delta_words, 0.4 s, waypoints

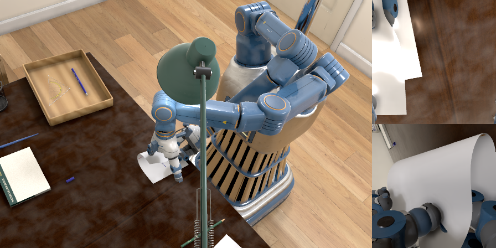R 111 1130 810, -76 45 -47, 53 85 -4, 0, tips 0 -5 111, 15 18 117, -16 7 117. L 79 1067 724, 12 97 -19, 52 -22 -82, 115, tips 0 72 116, 15 -70 118, -15 -70 117. Camera 1175, 10 77 63, 99 -13 0

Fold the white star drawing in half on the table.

R right 0 open 1t500501499i500500500m501495497 L left 12 down 42 away 12 cw 1t500500500i500499500m500501500
